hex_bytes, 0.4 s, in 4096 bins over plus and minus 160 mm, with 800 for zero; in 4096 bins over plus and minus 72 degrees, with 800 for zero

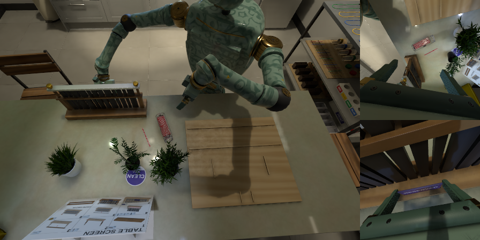R -438 953 663, 3 74 -67, -100 0 -5, 110. L 35 637 463, -34 93 13, -38 -1 -92, 110. Base. Camera 1013, 2 88 48, 100 -2 0

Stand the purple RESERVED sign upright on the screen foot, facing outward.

8188026157FD86F7FF000800800800800800800005800800800
